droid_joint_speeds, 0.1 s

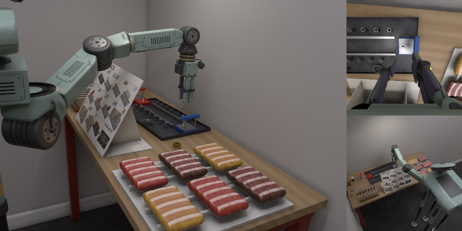R joints -51 116 101 55 62 97 -9, 814 240 147, -1 0 -100, 10 -99 0, 36. Torso joints 611. Base. Camera 208 -852 505, 43 84 -34, 90 -44 5

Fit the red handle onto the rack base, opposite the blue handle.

[0.00, 0.00, 0.00, 0.00, 0.00, 0.00, 0.00, 0.70, 0.000, 0.000, 0.094, -0.01]
